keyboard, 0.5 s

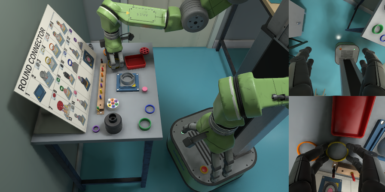R -106 735 718, 0 100 0, 36 0 -93, 46, tips 18 -30 146, 18 32 146, -18 33 146, -18 -31 146. L 185 573 235, 0 100 0, -40 0 92, 126, tips 18 74 147, 18 -74 147, -18 -74 147, -18 74 147. Base. Camera 749, 3 81 58, 100 -4 0

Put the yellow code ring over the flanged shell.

R> d3 r21 s5 x15 index 0 1 0
